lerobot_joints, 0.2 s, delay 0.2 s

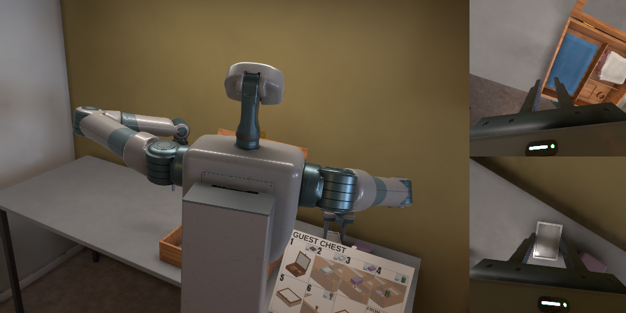R joints 69 36 -102 68 -108 48 -145, 735 -308 24, 26 3 -97, 13 -99 1, 64. L joints 94 65 -103 121 87 -81 71, 497 354 272, 0 0 -100, 26 -97 0, 34. Torso joints 844. Base. Camera -937 -180 1064, 90 19 -39, 23 -97 6
{"right_j1.pos": 69.2, "right_j2.pos": 35.7, "right_j3.pos": -102.5, "right_j4.pos": 68.2, "right_j5.pos": -107.9, "right_j6.pos": 48.4, "right_j7.pos": -145.2, "right_grip.pos": 50, "left_j1.pos": 94.5, "left_j2.pos": 64.6, "left_j3.pos": -103.5, "left_j4.pos": 121.0, "left_j5.pos": 86.8, "left_j6.pos": -80.8, "left_j7.pos": 71.3, "left_grip.pos": 26, "t1.pos": 843.9, "forward.pos": 0.0, "left.pos": 0.0, "turn_left.pos": 0.0}

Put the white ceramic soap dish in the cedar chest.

{"right_j1.pos": 73.1, "right_j2.pos": 38.8, "right_j3.pos": -102.4, "right_j4.pos": 76.0, "right_j5.pos": -109.0, "right_j6.pos": 52.9, "right_j7.pos": -140.8, "right_grip.pos": 45, "left_j1.pos": 94.5, "left_j2.pos": 64.6, "left_j3.pos": -103.5, "left_j4.pos": 121.2, "left_j5.pos": 86.8, "left_j6.pos": -80.8, "left_j7.pos": 71.4, "left_grip.pos": 26, "t1.pos": 844.0, "forward.pos": 0.0, "left.pos": -0.1, "turn_left.pos": 0.0}
